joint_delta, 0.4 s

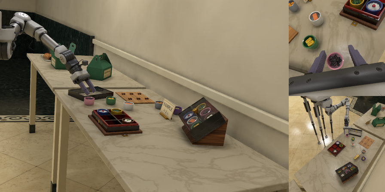R joints -72 109 107 134 109 24 -28, 683 -58 83, 47 -51 -72, -73 -68 0, 61. Torso joints 607. Base. Camera 99 -1708 543, 47 85 -25, 88 -46 11

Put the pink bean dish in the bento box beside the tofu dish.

R483497523487472479558500 T502 B500500500
